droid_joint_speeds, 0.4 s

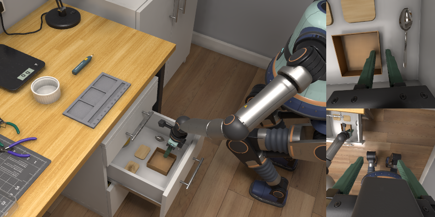R joints 144 -16 -123 36 -23 108 -132, 407 59 691, 0 0 -100, 0 -100 0, 80. L joints 37 50 -80 71 -125 40 33, 425 370 23, 22 2 -98, 0 -100 -2, 23. Torso joints 89. Camera 109 1222 1309, 26 -62 -74, -89 -45 7

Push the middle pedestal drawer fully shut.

[0.00, 0.00, 0.00, 0.00, 0.00, 0.00, 0.00, 0.00, 0.13, 0.42, 0.10, 0.73, -0.02, 0.38, 0.19, 0.74, 0.000]
